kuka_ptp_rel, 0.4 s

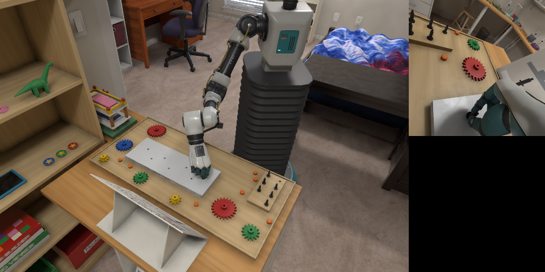R joints 30 27 80 36 -74 -20, 575 -394 51, -1 -2 -100, 96 27 -1, 0, tips 16 37 124, 17 56 126, 6 45 63, -10 42 56, -22 42 51. Torso joints 330. Base. Camera 1316 -411 886, -76 2 -65, 2 100 1

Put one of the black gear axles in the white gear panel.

PTP_REL {A1 0.72, A2 0.33, A3 1.50, A4 0.01, A5 -1.94, A6 1.00}
GRIP(10.5)
SET_thumb({thumb_x -0.5, thumb_y -12.8, thumb_z 0.7})
SET_index({index_x -1.6, index_y 12.9, index_z 0.5})
SET_middle({middle_x 0.0, middle_y -1.5, middle_z 3.2})
SET_ring({ring_x 0.7, ring_y -2.2, ring_z 2.8})
SET_little({little_x 0.1, little_y -2.0, little_z 1.9})
